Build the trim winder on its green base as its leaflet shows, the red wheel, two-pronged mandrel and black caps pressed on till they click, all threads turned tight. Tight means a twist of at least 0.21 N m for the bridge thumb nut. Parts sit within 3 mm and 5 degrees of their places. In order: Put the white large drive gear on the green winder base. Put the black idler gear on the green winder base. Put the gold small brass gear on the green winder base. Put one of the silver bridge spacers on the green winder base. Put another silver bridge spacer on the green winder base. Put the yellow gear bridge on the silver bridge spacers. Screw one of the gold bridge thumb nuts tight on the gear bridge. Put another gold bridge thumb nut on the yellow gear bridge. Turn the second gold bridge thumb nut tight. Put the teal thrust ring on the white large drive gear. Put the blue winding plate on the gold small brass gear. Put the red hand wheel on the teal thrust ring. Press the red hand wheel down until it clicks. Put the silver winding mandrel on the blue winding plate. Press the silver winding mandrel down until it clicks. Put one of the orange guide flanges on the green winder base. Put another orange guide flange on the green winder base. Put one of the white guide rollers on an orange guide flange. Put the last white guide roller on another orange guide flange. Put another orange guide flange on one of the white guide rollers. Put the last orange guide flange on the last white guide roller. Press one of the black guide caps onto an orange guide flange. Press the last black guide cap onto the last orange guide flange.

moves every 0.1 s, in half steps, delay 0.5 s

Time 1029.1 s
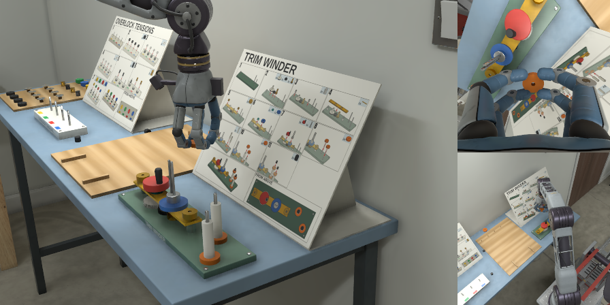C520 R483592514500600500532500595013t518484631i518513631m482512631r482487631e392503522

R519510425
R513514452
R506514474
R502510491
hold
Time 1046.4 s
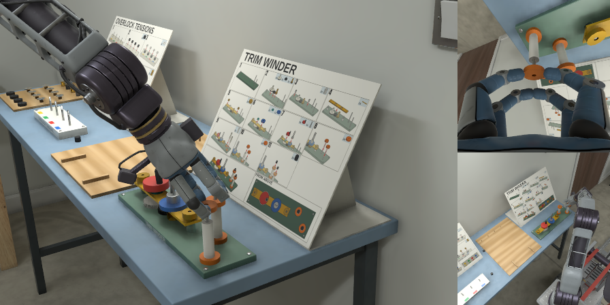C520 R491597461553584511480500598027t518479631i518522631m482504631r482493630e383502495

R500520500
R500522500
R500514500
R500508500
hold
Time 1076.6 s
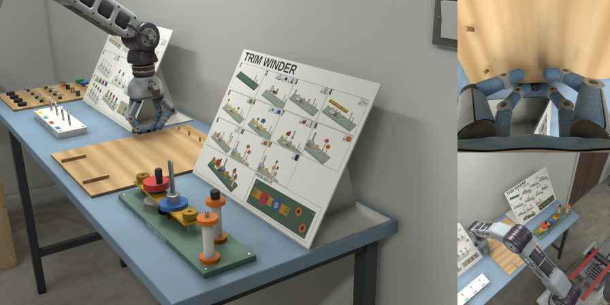C520 R442621630501600497413500451026t518479631i518521631m482516649r482488649e380511578

hold
hold
R499486494500502500500
R498474484
R495482454500506500500
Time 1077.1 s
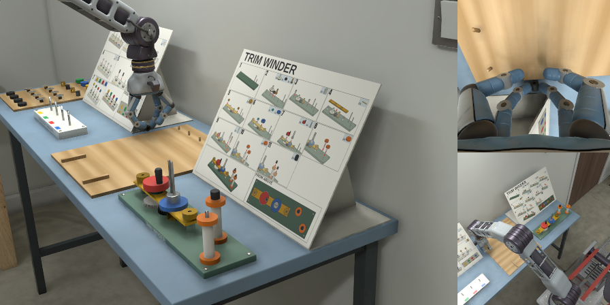C520 R442617630501600497413500451026t518479631i518521631m482516649r482489649e379509577

R492500424500512500500
R491502403500514500500
R490498400500514500500
R491496403500514500500
R492500416500512500500
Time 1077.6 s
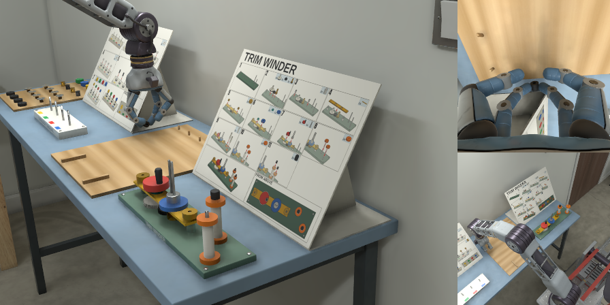C520 R441614627501600497412500452026t518479631i518521631m482516649r482489649e378508575

R494510440498510500500
R495518464498506500500
R498522484
R501520494
R500514500
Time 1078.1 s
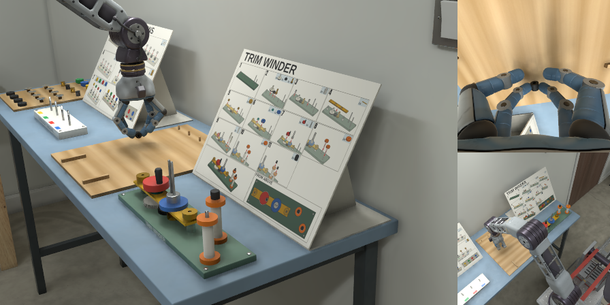C520 R439614600501600498406500465026t518479631i518521631m482516649r482489649e373497560

R500504500
hold
hold
Rm500506500r500494499
Rm500507500
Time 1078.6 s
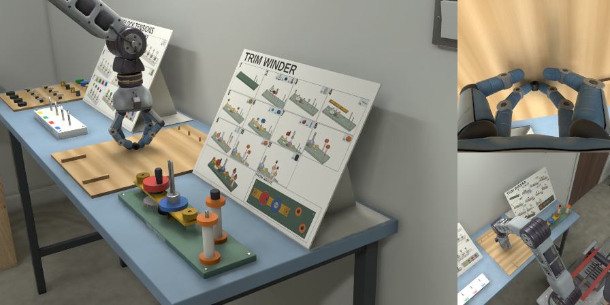C520 R438619595501600497406500467026t518479631i518521631m482516649r482489649e374497558

hold
Rm500508500r500492500
Rm500506501r500495501
Rm500503501r500497501
Rm500497501r500500501
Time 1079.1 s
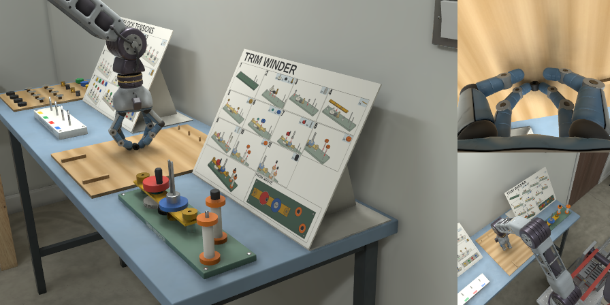C520 R438619595501600497406500467026t518479631i518521631m482517649r482487648e374497558

Rm500494501
hold
Rm500494501
Rm500492499
Rm500491498
R500502502498500499500t500491506m500507497r500485498
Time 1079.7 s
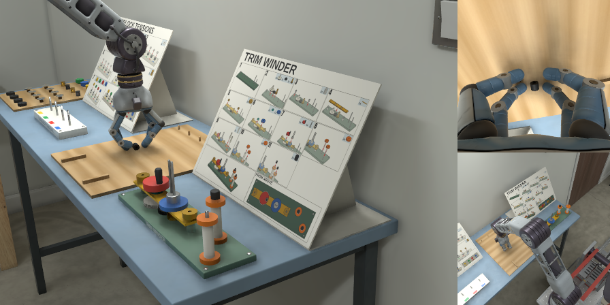C520 R438619595501600497406500467026t518479631i518521631m482523649r482479649e374497558

R500488502490498500500t500486505m500522490r500481491
R499474504476494504500t500491499m500520486r500487486
R495474514453490503500t500500496m500510484r500497484
R491480521434488498500t500504496m500499489r500505489
R491484523424488485500m500494494r500508494
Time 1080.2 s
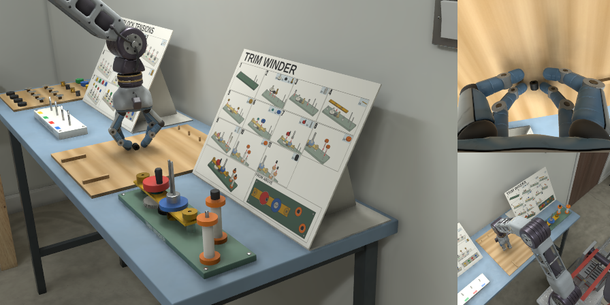C520 R438618595501600497406499467026t518479631i518521631m482516650r482480649e374497558

R491486521425486473500t500501499m500491498r500510498
R490488517431486461500t500504499m500494500r500505500
R493490512442486454500t500507500m500495500r500505500
R496498507458488461500t500505500m500496500r500503500
R499504502473492472500t500503500m500497500
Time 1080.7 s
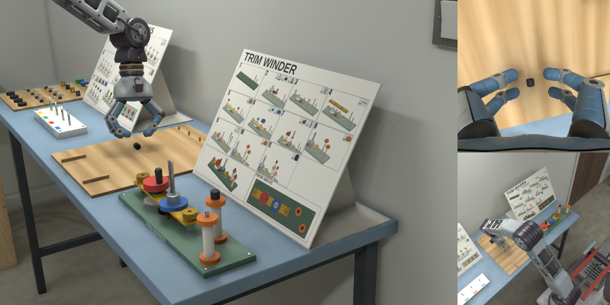C520 R437613597501594466408488463034t518471632i518521631m482531633r482469632e375502569

R500506498486496485500t500499499i500497499m500497499r500503499
Rt500503497i500491496m500492496r500508496
Rt500499500i500499500m500499500r500501500
R500500500t500501501i500502501m500502501r500498501
Rm500504502
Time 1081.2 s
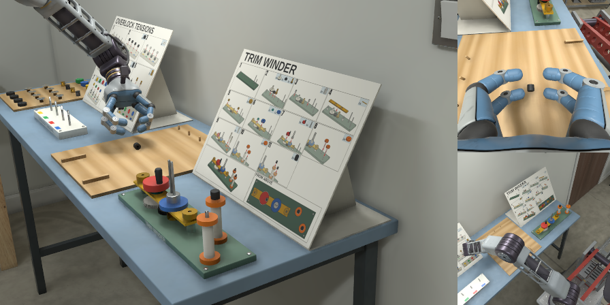C520 R436609599532557424409496458028t518477631i518521631m482523631r482478631e371514589

hold
hold
hold
R508514492
R515526484500498500500
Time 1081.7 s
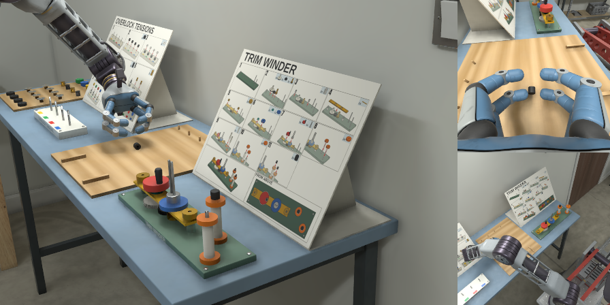C520 R436610599537550422410500457024t518478630i518518630m482518630r482481629e371516592

R515532484
R509530487
R506526492
R505520495
hold
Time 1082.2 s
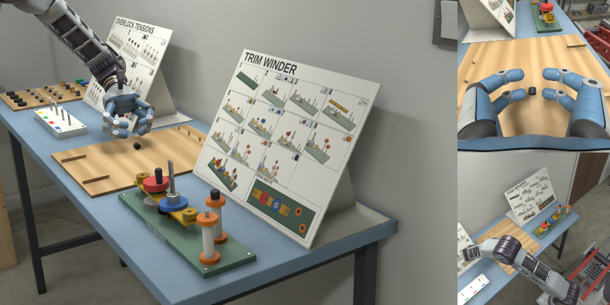C520 R438612598537550422410500457025t518479631i518521631m482521630r482479630e371516592

hold
hold
Rt500505500i500496500m500497501r500503501
Rt500507500i500495500m500495501r500506501
Ri500495500r500504501
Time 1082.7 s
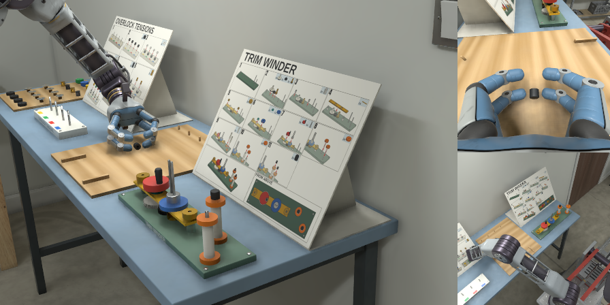C520 R440618596538550422410500456025t518479631i518521631m482521630r482479630e374519593

Ri500495500m500495500r500505500
Rt500502500i500495500m500494500r500505500
Rt500502500r500505500
Rt500500499i500499500m500498500r500502500
Ri500497498m500497498r500503498
Rt500501498i500494496m500493496r500507496
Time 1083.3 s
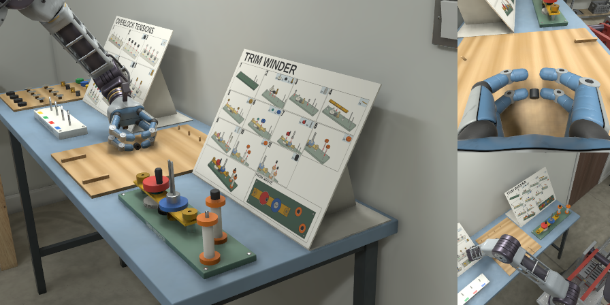C520 R440618596538550422410500456014t518485631i518516631m482517631r482483631e374519593

Rt500504497i500491494m500490494r500510494
Ri500493496
hold
Ri500499500
hold
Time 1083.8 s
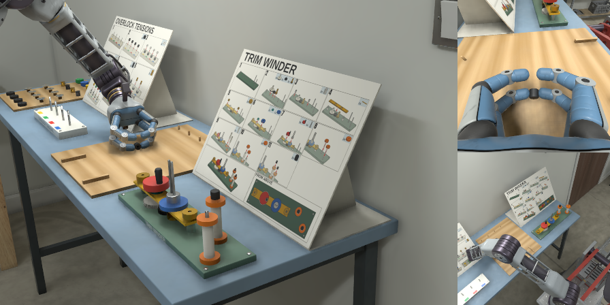C520 R440618595538550422410500456009t518486630i518511630m482515631r482485631e374519593

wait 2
R499486502505504505500
R499472502513508513500r500507497
R500476490531516527500m500492496
R500494475549524540500i500501500
R504502466561526539500
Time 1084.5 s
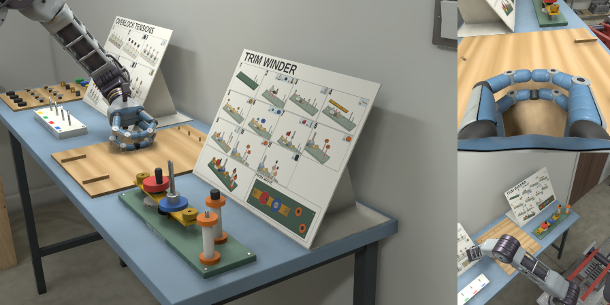C520 R440618595538550422410500456000t518490627i518504626m482514630r482487629e375519593

R506506464569528531500
R505508462572528517500
R505512460571528505500i500499500
R502516467565528495500
R502520473553524489500m500491496
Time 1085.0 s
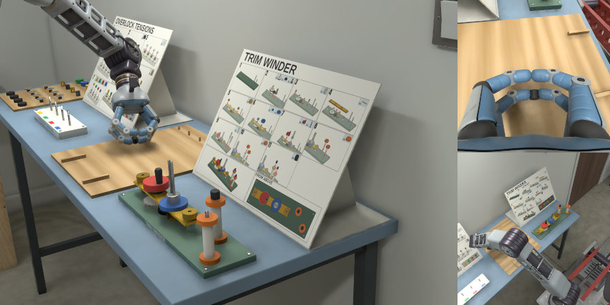C520 R439616593514575436406489467000t518490627i518505626m482514630r482487629e376512583

R501524485531516492500
R501522494512506497500
R500514498m500492496
R501504496
R501500496t500499500i500500501
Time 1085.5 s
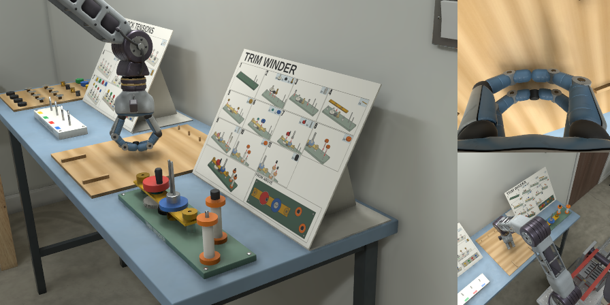C520 R439620585498600491401496486000t518490627i518505626m482514630r482487629e377498558

R499500496
R499500496r500506497
R501500496r500507497
Rt500501500i500500499
hold
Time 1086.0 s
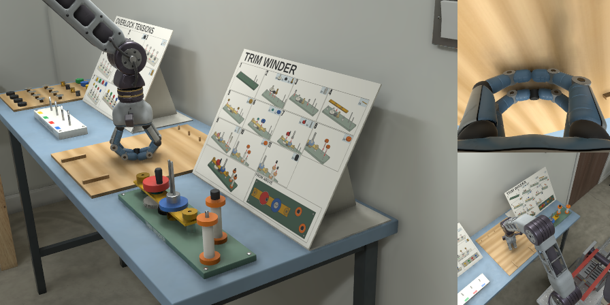C520 R440624583500600500401500490000t518490627i518505626m482514630r482487629e377497553

hold
R500500500500502500500t500499500i500501500m500493496r500506497
Rt500495501i500507502m500499498r500500499
Rt500491503i500513504m500505500r500494501
Rt500491503i500515504m500507501r500492502
Rm500507501r500492502
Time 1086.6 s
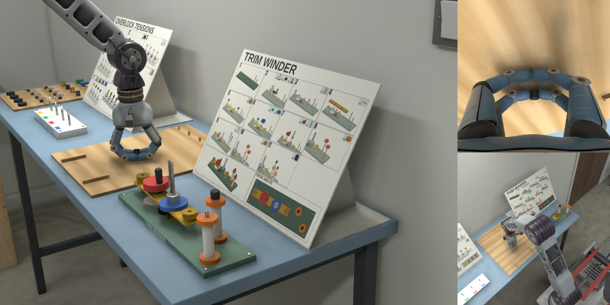C520 R440624582500600500401500490000t518490627i518505626m482514630r482487629e377497553

Rr500496501
Rt500498501m500502500
Rt500499500
hold
R500498500500498500500
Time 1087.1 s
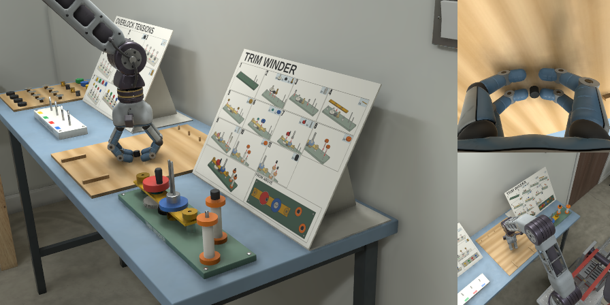C520 R440624582500600500400500491020t518481630i518517630m482518630r482481630e377497553

hold
R500498500500502500500
hold
hold
hold
R499498513500510500500
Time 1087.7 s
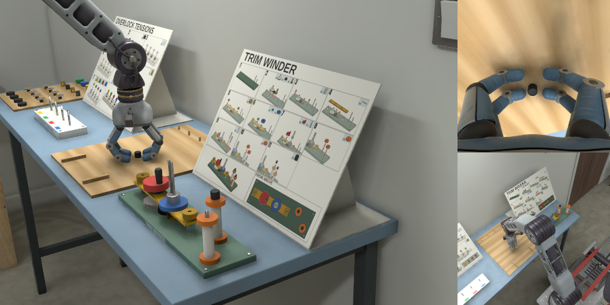C520 R440623582500600500401500490026t518479630i518521630m482521630r482479631e377497553

R499496523500520500500
R503498528500526500500
R505502528500528500500
R503504522500522500500
R503504514500514500500
R504502507
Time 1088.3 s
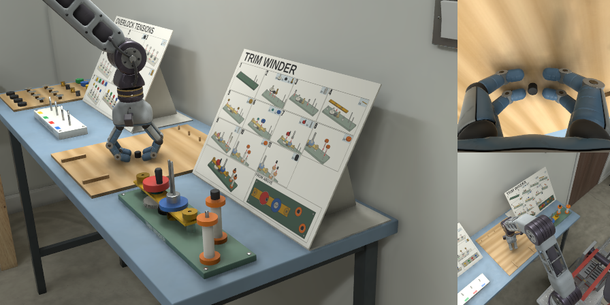C520 R439623583500600500400500494026t518479630i518521630m482521630r482479631e377497553

hold
hold
hold
Rt500504500i500497500m500497500r500504500
Rt500505500i500495500m500495500r500505500
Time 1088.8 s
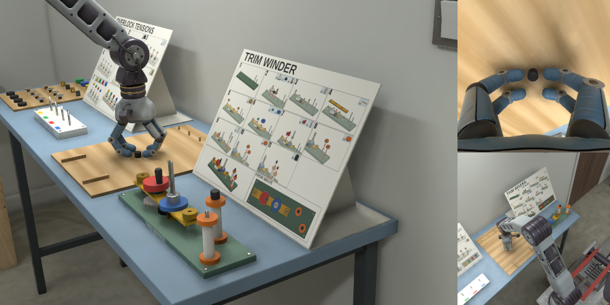C520 R440623589500600500401500514026t518479630i518521630m482521630r482479631e378498556

Rr500505500
Rt500503500i500495500m500495500r500505500
Rt500502500i500495500m500495500r500505500
Rt500502500i500495500m500495500r500505500
Rt501500500i500499500m500495500r500504500
Rt500502498i500495497m500496497r500505497
Rt500508494i500486491m500488492r500513491
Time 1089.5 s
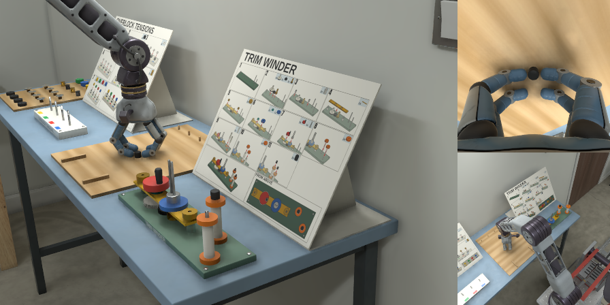C520 R441623590500600500401500515018t518483630i518517630m482518630r482483631e378499556

Rt500514490i500478485m500481486r500519485
Rt500515491i500478485m500482488r500518487
Rt500516491i500477485m500483489r500517489
Rm500484490r500516490
Rt500515492i500477486m500485491r500515491
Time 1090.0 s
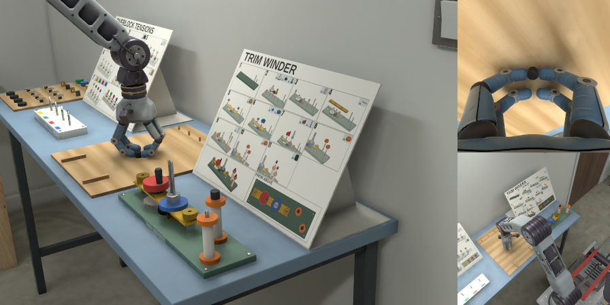C520 R441623590500600500401500515013t519484631i518514631m482511630r482489630e378498556

Rt500513493i500478487m500486492r500514492
R501490498t500511494i500481489m500489494r500511494
R502472493500502500500t500509495i500483490m500491495r500509495
R510460475500504500500t501508495i500485491m500493496r500507496
R524458445500508500500t501507496i500487493m500494497r500505497
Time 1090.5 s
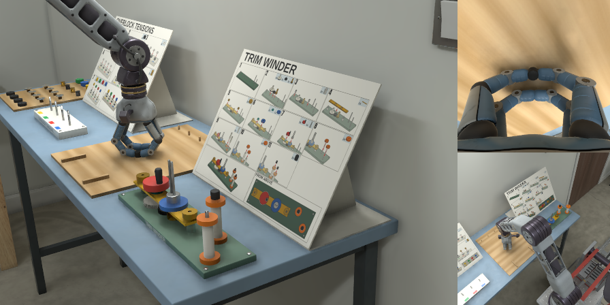C520 R441623590500600500401500515010t518487630i518513630m482506626r482495626e378499556

R536460421500510500500i500488493m500495497
R539462408500510500500t500506497i500489494m500496498r500504498
R541464406500512500500r500504498
R540464404500512500500
R540466404500512500500
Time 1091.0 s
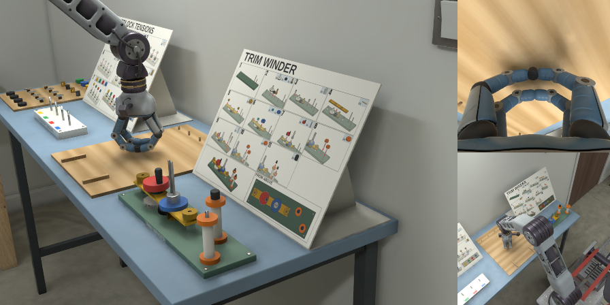C520 R442617586500600500401500517010t518486630i518512631m482506628r482495627e375496552

R540466404498512500500
R540468404498512500500
R540468404498510500500
R540468402500510498500
R540470402500512498500
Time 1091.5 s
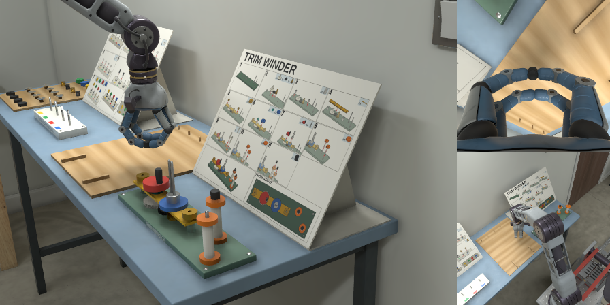C520 R452608564500600501403500526010t519486630i518512631m482507628r482495628e376494542

R540472402498512500500
R540474402498512500500
R540476402500512500500
R540478402500512500500
R541482399498512499500
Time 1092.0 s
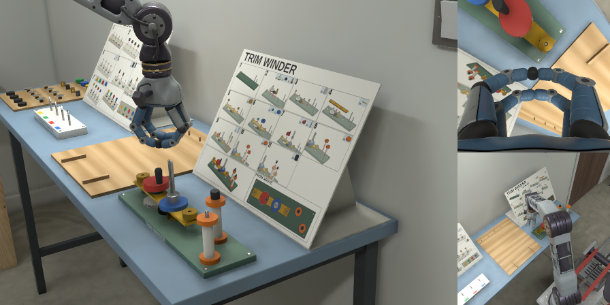C520 R463599538500600501407500536010t519486631i518512631m482507628r482495628e379494531

R541484399498510499500
R541490399500510500500i501490495r500503498
R541494399500512500500
R540504400500512500500
R540512400498512500500i501490494r500504498
